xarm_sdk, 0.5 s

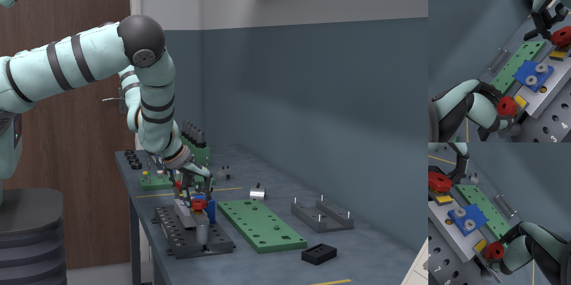R 484 -87 113, 0 0 -100, 99 11 0, 18, tips 12 18 104, 12 60 105, 5 38 53. L 483 95 113, 0 0 -100, -100 10 0, 29, tips 15 -18 104, 20 -62 105, 4 -56 105. Base. Camera 204 -1237 500, 26 94 -20, 96 -27 -1
right.set_servo_cartesian([483.5, -86.7, 112.8, -179.8, 0.1, 96.4])
right.set_gripper_position(190)
right.move_thumb(11.7, 18.2, 104.4)
right.move_index(11.9, 59.8, 105.1)
right.move_middle(5.1, 37.8, 52.6)
left.set_servo_cartesian([483.3, 94.7, 113.0, -179.8, 0.3, -95.5])
left.set_gripper_position(302)
left.move_thumb(15.0, -17.9, 104.4)
left.move_index(19.9, -61.7, 105.4)
left.move_middle(4.1, -56.5, 105.0)
base.move(0.0, 0.0, 0.0)

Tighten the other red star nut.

right.set_servo_cartesian([483.3, -87.8, 113.4, -179.9, 0.1, 95.7])
right.set_gripper_position(31)
right.move_thumb(22.0, 51.7, 90.9)
right.move_index(17.9, 29.5, 93.0)
right.move_middle(5.1, 37.8, 52.5)
left.set_servo_cartesian([482.2, 91.1, 113.4, -180.2, -0.2, -97.4])
left.set_gripper_position(481)
left.move_thumb(13.5, -7.7, 104.5)
left.move_index(19.8, -71.5, 105.6)
left.move_middle(5.2, -69.6, 105.2)
base.move(-0.1, -0.1, 0.0)
